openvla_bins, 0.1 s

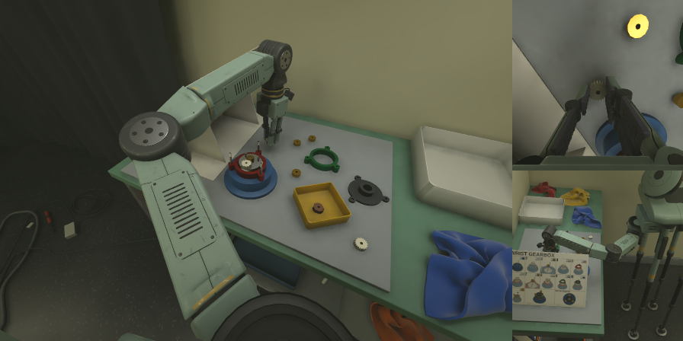R 47 -113 681, 0 71 71, 63 55 -55, 23. Base. Head 18 45. Camera 459, 0 -71 -71

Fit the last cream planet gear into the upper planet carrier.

125 123 107 129 133 133 33 128 128 128 128 128
